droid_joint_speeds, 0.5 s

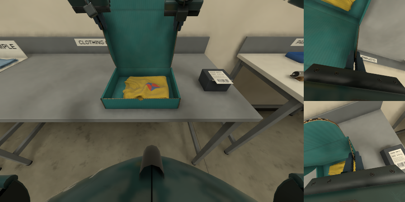R joints 121 20 -96 75 -99 82 60, 621 -103 274, 66 -8 -75, -10 -99 1, 7. L joints 118 32 -89 76 -99 86 50, 621 196 279, 61 5 -79, -11 99 -2, 6. Torso joints 272. Base. Head 0 45. Camera 111 0 363, 71 0 -71, 0 -100 0

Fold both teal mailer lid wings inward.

[0.04, 0.29, -0.08, 0.80, -0.41, -0.09, 0.60, 0.92, -0.01, 0.29, 0.01, 0.63, -0.14, -0.05, 0.35, 0.93, 0.000, 0.000, 0.000, 0.000, 0.00, 0.00]
